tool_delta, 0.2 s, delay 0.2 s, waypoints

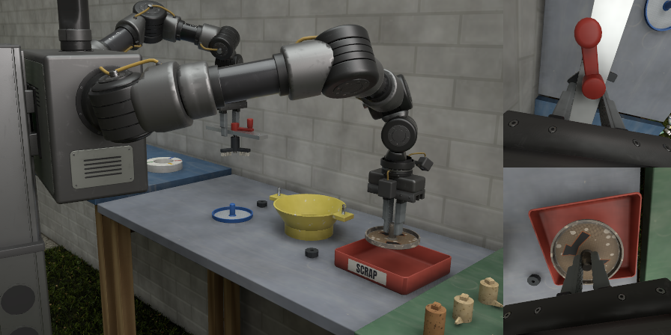R 306 411 1115, 0 100 0, 70 0 -72, 14. L -69 311 1722, 0 100 0, -72 0 -70, 35. Base. Camera 508, 0 24 97, 100 0 0

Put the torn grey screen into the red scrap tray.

R500500551500500499492 L500500499500500500491 B501500501
